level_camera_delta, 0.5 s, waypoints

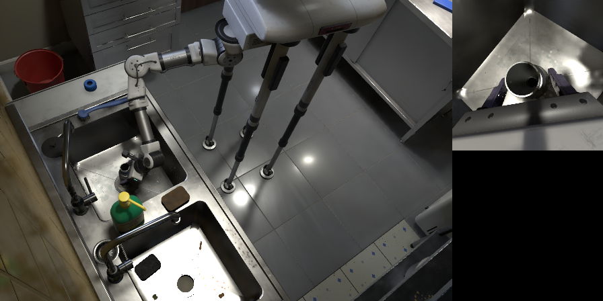R -205 1526 713, -56 82 8, 11 -2 99, 82. Base. Camera 1629, 13 86 49, 99 -15 0

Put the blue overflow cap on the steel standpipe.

R500456500 B500500500
